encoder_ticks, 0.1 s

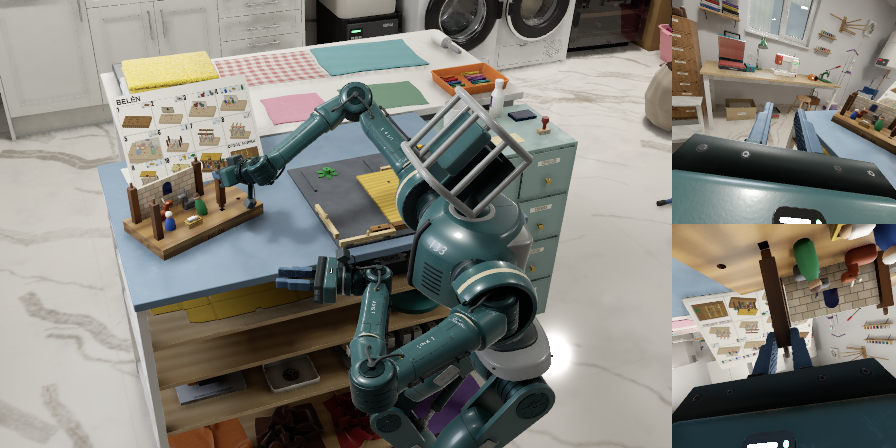R joints -37 134 18 99 -128 70 -68, 557 -522 159, 49 -77 -41, 84 54 0, 19. L joints 84 28 -90 137 -6 -94 -92, 455 13 187, 97 -26 0, -26 -97 -1, 30. Torso joints 314. Base. Camera 599 1366 1225, -16 -82 -55, -98 19 0
1631,3577,2256,3172,587,2842,1279,19,3003,2367,1019,3605,1975,981,997,30,314,0,0,2048

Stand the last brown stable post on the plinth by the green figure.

1628,3574,2259,3173,583,2844,1280,0,3003,2367,1019,3605,1975,981,997,30,314,0,0,2048
